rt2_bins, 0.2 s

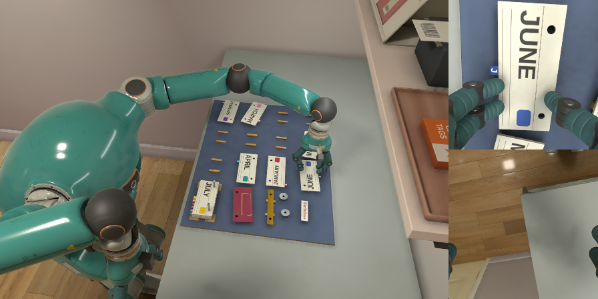R 371 -346 1073, 0 0 -100, 0 100 0, 126, tips 0 -75 146, 12 74 147, -12 74 147. L 655 260 852, 0 0 -100, -98 -19 0, 38, tips 0 29 146, 12 -26 147, -12 -26 147. Base. Camera 615 -610 1754, -19 68 -70, 96 27 0

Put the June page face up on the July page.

0 128 128 128 128 128 128 0 128 128 128 128 128 128 128 128 128 126 126 141 128 128 131 208 128 125 127 128 130 128 128 130 128 128 128 128
